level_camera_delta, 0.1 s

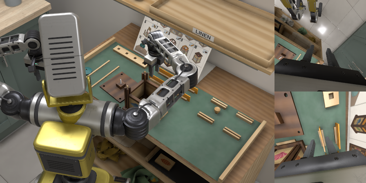R 81 1158 1225, 0 100 0, 65 0 76, 36. L -401 1024 1042, 0 100 0, -96 0 28, 42. Base. Camera 1235, 0 73 69, 100 0 0

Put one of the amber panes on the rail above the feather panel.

R498506508501500500500 L500500500 B500500500
